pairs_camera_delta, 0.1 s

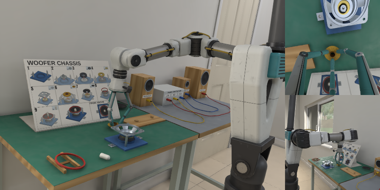R -122 121 1178, -12 96 23, -99 -9 -15, 32, tips 0 -22 199, 20 11 200, -20 11 200. Base. Camera 435, 12 -96 -23

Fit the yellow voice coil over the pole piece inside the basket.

position x=+0 y=+1 z=+0 grip=-2 thumb thumb_x=+0 thumb_y=+2 thumb_z=+0 index index_x=-2 index_y=-1 index_z=+0 middle middle_x=+2 middle_y=-1 middle_z=+0 | base forward=+0 left=+0 turn_left=+0.0
